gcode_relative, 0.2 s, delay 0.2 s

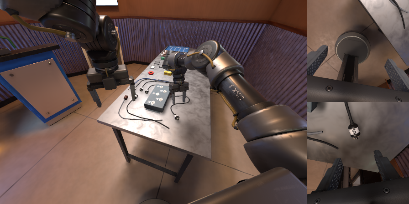R 594 -329 157, -34 0 -94, 0 -100 0, 60. L 457 21 366, 0 0 -100, 0 -100 0, 110. Camera 131 -23 628, 71 -21 -67, -28 -96 0

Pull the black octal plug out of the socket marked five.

M2
